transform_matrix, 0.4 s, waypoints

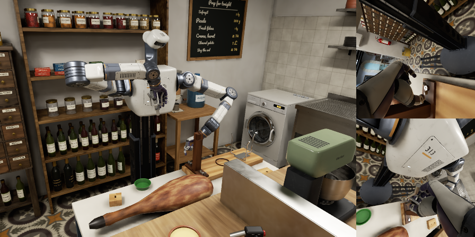R 271 -62 443, 12 7 -99, -80 59 -6, 8, tips 17 37 125, 23 60 124, 3 60 125, -12 70 122, -28 72 109. L 270 167 107, 30 -29 -91, 69 72 0, 35, tips 15 -12 124, 15 -81 125, 7 -44 74, -10 -40 66, -22 -39 59. Base. Camera 1429 -593 841, -82 46 -34, 49 87 3
right matrix: -0.580 -0.805 0.125 0.271 -0.804 0.591 0.069 -0.062 -0.129 -0.060 -0.990 0.443; gripper: 0.008; thumb: 0.017 0.037 0.125; index: 0.023 0.060 0.124; middle: 0.003 0.060 0.125; ring: -0.012 0.070 0.122; little: -0.028 0.072 0.109
left matrix: -0.653 0.694 0.304 0.270 0.629 0.720 -0.292 0.167 -0.422 0.000 -0.907 0.107; gripper: 0.035; thumb: 0.015 -0.012 0.124; index: 0.015 -0.081 0.125; middle: 0.007 -0.044 0.074; ring: -0.010 -0.040 0.066; little: -0.022 -0.039 0.059
base: 0.000 0.000 0.000

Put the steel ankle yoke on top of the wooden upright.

right matrix: -0.878 -0.473 0.072 0.309 -0.473 0.881 0.016 0.046 -0.071 -0.020 -0.997 0.394; gripper: 0.000; thumb: 0.020 0.066 0.112; index: 0.021 0.046 0.118; middle: 0.004 0.048 0.120
left matrix: -0.653 0.694 0.304 0.271 0.629 0.720 -0.293 0.167 -0.422 0.000 -0.906 0.107; gripper: 0.036; thumb: 0.015 -0.012 0.125; little: -0.021 -0.039 0.059
